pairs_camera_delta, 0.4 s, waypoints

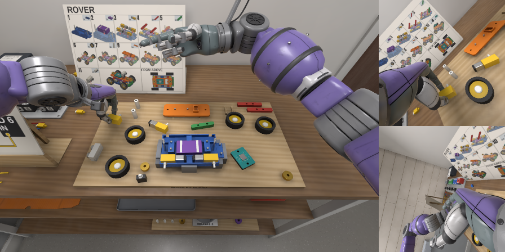R -62 -175 358, -67 42 -61, -73 -22 64, 52, tips 15 1 124, 15 92 125, 7 44 75, -10 41 66. L -236 -29 525, -10 63 77, -20 75 -64, 4, tips 15 -33 124, 16 -61 125, 7 -44 67, -10 -40 59. Base. Head 0 50. Camera 1255, 0 -64 -77

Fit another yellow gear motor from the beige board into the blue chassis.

R: position x=-1 y=+0 z=+0 rotation rx=+0.0 ry=+0.1 rz=+0.1 grip=-1 thumb thumb_x=+0 thumb_y=+0 thumb_z=+0 index index_x=+0 index_y=-1 index_z=+0 middle middle_x=+0 middle_y=+0 middle_z=+0 ring ring_x=+0 ring_y=+0 ring_z=-1 | L: position x=+14 y=-13 z=-23 rotation rx=+0.1 ry=+4.6 rz=+17.3 grip=-4 thumb thumb_x=+4 thumb_y=-27 thumb_z=-11 index index_x=+4 index_y=+27 index_z=-12 middle middle_x=+0 middle_y=-1 middle_z=-4 ring ring_x=+0 ring_y=-2 ring_z=-2 | base forward=+0 left=+0 turn_left=+0.0
